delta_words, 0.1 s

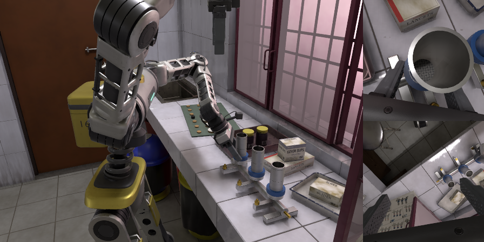R 80 110 690, 0 100 0, 6 0 100, 110. L 205 590 1015, 55 83 -12, -22 0 -97, 58. Base. Camera 1506, -1 40 92, 100 4 0

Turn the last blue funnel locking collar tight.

R right 1 tipaway 0 L right 1 up 1 away 1 cw 12 open 10 B500500500
